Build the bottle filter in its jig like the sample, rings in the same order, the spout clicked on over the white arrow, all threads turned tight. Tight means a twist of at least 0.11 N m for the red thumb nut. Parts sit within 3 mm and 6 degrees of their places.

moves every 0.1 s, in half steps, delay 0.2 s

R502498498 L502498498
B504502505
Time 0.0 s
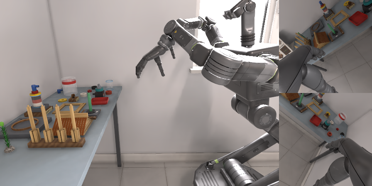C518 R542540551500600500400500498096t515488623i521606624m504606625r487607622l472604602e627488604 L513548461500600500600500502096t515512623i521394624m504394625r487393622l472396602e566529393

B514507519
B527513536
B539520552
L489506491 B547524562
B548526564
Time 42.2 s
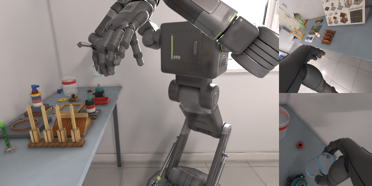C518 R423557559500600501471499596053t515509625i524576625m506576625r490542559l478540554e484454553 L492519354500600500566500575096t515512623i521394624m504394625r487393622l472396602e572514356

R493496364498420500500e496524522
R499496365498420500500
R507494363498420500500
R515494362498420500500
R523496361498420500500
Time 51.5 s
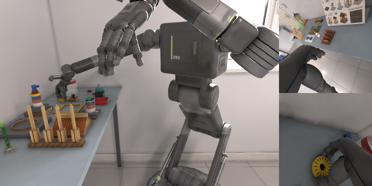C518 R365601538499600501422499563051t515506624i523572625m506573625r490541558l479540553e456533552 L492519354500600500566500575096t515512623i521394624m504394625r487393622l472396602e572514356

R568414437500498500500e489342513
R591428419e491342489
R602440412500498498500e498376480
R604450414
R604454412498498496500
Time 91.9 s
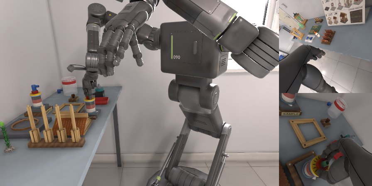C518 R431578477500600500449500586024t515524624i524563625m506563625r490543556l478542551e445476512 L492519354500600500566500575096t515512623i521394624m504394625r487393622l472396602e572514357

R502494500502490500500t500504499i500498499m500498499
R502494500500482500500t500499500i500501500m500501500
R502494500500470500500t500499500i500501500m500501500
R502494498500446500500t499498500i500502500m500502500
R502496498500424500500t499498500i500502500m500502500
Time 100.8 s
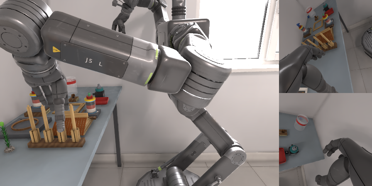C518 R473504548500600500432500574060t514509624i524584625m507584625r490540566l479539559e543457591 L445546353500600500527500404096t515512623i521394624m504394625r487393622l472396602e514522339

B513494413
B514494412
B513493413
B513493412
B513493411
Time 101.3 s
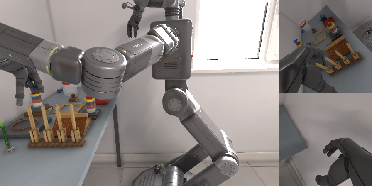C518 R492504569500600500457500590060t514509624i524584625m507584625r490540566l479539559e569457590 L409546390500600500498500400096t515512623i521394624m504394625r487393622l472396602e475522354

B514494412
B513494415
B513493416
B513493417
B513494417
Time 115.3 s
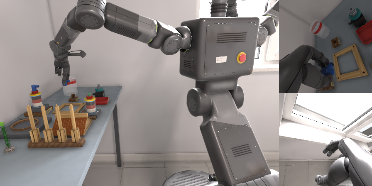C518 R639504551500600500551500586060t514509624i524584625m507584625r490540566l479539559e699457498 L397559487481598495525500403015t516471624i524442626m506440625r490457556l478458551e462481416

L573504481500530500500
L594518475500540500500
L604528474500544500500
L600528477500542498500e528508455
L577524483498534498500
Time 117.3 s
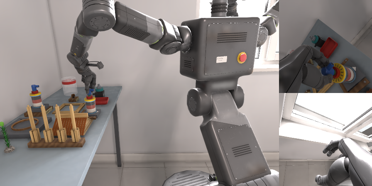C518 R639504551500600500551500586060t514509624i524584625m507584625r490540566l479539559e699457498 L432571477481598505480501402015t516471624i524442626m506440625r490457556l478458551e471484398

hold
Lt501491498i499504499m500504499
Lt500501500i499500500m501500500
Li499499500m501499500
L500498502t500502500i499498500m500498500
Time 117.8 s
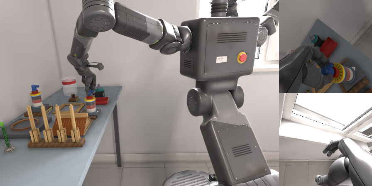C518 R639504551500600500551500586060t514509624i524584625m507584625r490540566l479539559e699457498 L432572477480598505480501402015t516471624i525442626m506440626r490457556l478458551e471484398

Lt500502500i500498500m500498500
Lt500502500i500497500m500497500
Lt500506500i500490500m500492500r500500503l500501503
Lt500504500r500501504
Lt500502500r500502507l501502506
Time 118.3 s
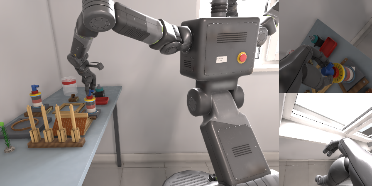C518 R639504551500600500551500586060t514509624i524584625m507584625r490540566l479539559e699457498 L432572477481598505480501402021t515474624i524439626m506437626r490457556l478458551e471484398

Lt500499500
Lr500499503l500500503
Lr500500502l500500502
L502494502r500500502
L502486502
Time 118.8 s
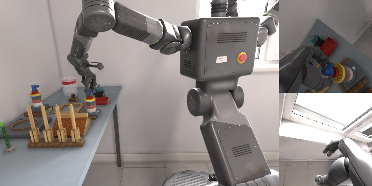C518 R639504551500600500551500586060t514509624i524584625m507584625r490540566l479539559e699457498 L432572477481598505480501402032t515477624i524429626m506430626r490459563l478461557e471484398

L500478502498496496500l501500501
L496470502497488488500r500501501
L494470505496480482500e502488504
L495474511496476480500e499494506
L496482522498478480500e489496515
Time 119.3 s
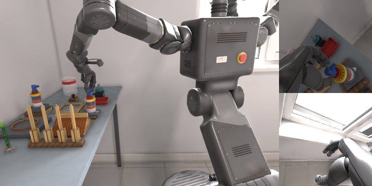C518 R639504551500600500551500586060t514509624i524584625m507584625r490540566l479539559e699457498 L432568477484599503483500401032t515477624i524429626m506430626r490459565l479461559e472482399

L497492536498480482500
L497498534499486488500
hold
L499498506
hold
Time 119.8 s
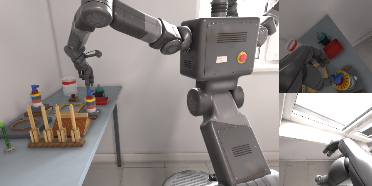C518 R639504551500600500551500586060t514509624i524584625m507584625r490540566l479539559e699457498 L431564482500600499501499400032t515477624i524429626m506430626r490460566l479461559e469481404

hold
L502504502
L502510500502500502500
L502514502
L500512502
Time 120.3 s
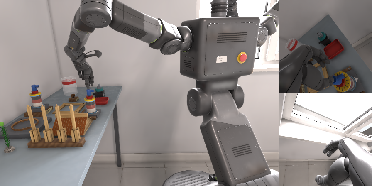C518 R639504551500600500551500586060t514509624i524584625m507584625r490540566l479539559e699457498 L431565483500600499502499400032t515477624i524429626m506430626r490460566l479461559e469481404

L502520502
L500526502
L500530502
L500532502t499499500
L500534502
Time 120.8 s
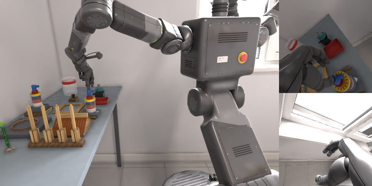C518 R640504551500600500551500586060t514509624i524584625m507584625r490540566l479539559e699456498 L431566483499600500502500400033t516477624i524429626m506430626r490460566l479461559e468482404

hold
hold
Lt499499501
L500522502t499499502
L500510500
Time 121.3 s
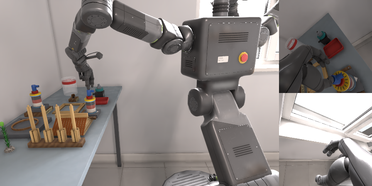C518 R640504551500600500551500586060t514509624i524584625m507584625r490540566l479539559e699456498 L431566483499600499503499400032t515477623i524429626m506430626r490460566l479461559e468482404

L500498500
L500488498
L502488484
L505490471t500501499
L505500471
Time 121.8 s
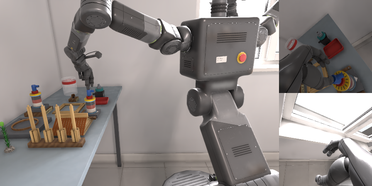C518 R639504551500600500551500586060t514509624i524584625m507584625r490540566l479539559e699457498 L431565482500600500502500400031t515476625i524429626m506430626r490460566l479461559e469482403

L504508484
L501522494
L500532502
L500528504
L500518502
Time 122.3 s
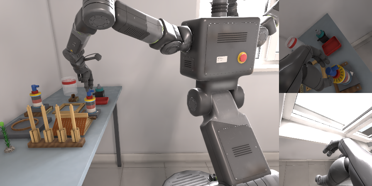C518 R639504551500600500551500586060t514509624i524584625m507584625r490540566l479539559e699457498 L432568476500600501502501400032t515477624i524429626m506430626r490460566l479461559e471482399

hold
L502500502
hold
hold
L500500504t500497500i500505499m500504499
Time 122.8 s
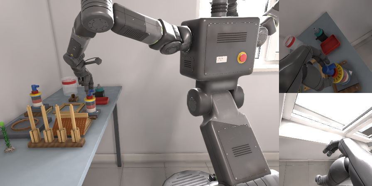C518 R639504551500600500551500586060t514509624i524584625m507584625r490540566l479539559e699457498 L432571476500600501502501400032t515477624i524429626m506430626r490460566l479461559e470485400

L502502504t500495500i500507499m500506499
hold
L502498502t500496500i500505500m500504500
Lt500496500i500504500m500504500
Lt500496500i500504500m500504500
Lt500496500i500505500m500499500
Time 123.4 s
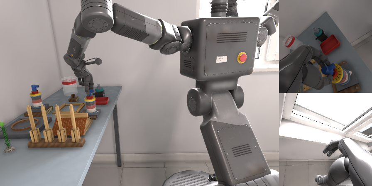C518 R639504551500600500551500586060t514509624i524584625m507584625r490540566l479539559e699457498 L432572477499600500502500400021t515472624i524437625m506435625r490460566l479461559e470485400

Lt501497499i499501499m500502499
L500496502t501490497i499504498m500505498r500500498l500500498
L500494502t501489497i498505498m500507498r500500497
Ll501500497
Lt501488496i499506498m500507497r500500497
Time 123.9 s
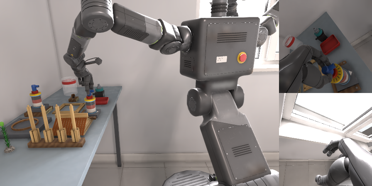C518 R639504551500600500551500586060t514509624i524584625m507584625r490540566l479539559e699457498 L432572477500600500502500400016t515469624i524439625m506437625r490460565l479461558e470485400

Lt501486496i499507498r500500497l501499498
Lt501485495i499508498m499508497l500500498
Lr500500497l500500498
L502492504l500500498
L502490504r500499497l500499498
L500490502
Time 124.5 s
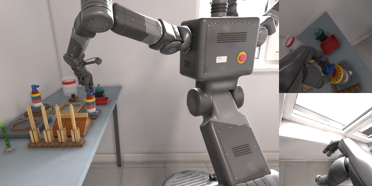C518 R639504551500600500551500586060t514509624i524584625m507584625r490540566l479539559e699457498 L432572477500600500502500400015t515468624i524439625m506438625r490460560l479460554e470484400

L498492502
L498494502r500499498l500499498
L498496502
L498498502
L500498502m500508496r500498499
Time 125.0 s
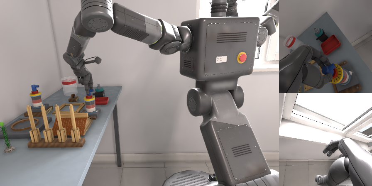C518 R639504551500600500551500586060t514509624i524584625m507584625r490540566l479539559e699457498 L431571477499600501502501400015t515468624i524439625m506438625r490459557l478459552e470484400

L502498502
hold
L502496504
hold
hold
hold
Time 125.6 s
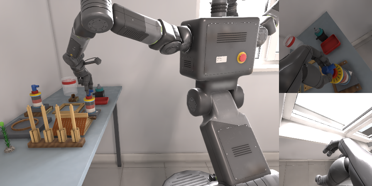C518 R639504551500600500551500586060t514509624i524584625m507584625r490540566l479539559e699457498 L431571477500600500502500400015t515469624i524440625m506438625r490457556l478459551e470485400

L500498502t500492498i499504499m500504499
L500502502t499500500i500501500m500501500
Lt500501500i500499500m500499500
L500496502t500501500i500498500m500498500
L500480502t500501500i500497500m500497500e506484501
L502458502t500502500i500497500m500497500
L507432505t500509500i500490500m500492500r500502504l500501503
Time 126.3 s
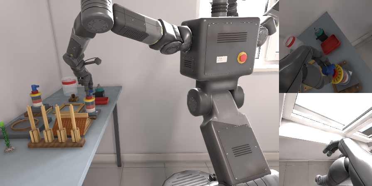C518 R639504551500600500551500586060t514509624i524584625m507584625r490540566l479539559e699457498 L431571477499600501502501400018t515471624i524438626m506436625r490457556l478459551e470485400

L511418509t500513500i500486500m500487500
L524426522t500517500i500483500m500483500r500502507l501502506
L538446539i500487500l501501504
L553464555r500501504l500500503e506462520
L562476564m501498500l500500502e503458528
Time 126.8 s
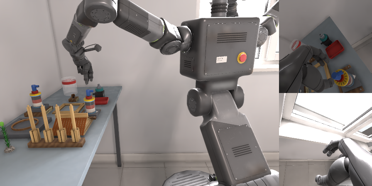C518 R639504551500600500551500586060t514509624i524584625m507584625r490540566l479539559e699457498 L433555479499600500502500400046t515484625i524423626m506422625r490459560l478460554e474477399

L555486555r500500502e501466528
L542490540r500500502l500500502
L522494522
Ll501500501
hold
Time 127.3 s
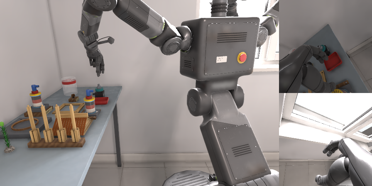C518 R639504551500600500551500586060t514509624i524584625m507584625r490540566l479539559e699457498 L446550491499600500502500400060t515491624i524416626m507416625r490460565l478461558e475468405

hold
hold
hold
hold
hold
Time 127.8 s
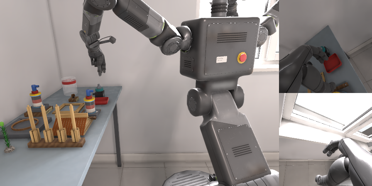C518 R639504551500600500551500586060t514509624i524584625m507584625r490540566l479539559e699457498 L447549492499600500502500400060t515491624i524416626m507416625r490460566l479461559e475468406

hold
hold
hold
L500500504
hold
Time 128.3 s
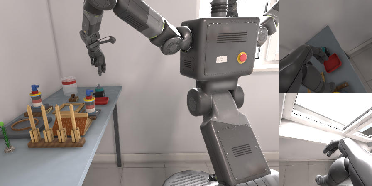C518 R639504551500600500551500586060t514509624i524584625m507584625r490540566l479539559e699457498 L447549492499600500502500400060t515491624i524416626m507416625r490460566l479461559e475468405

hold
L500498502
done
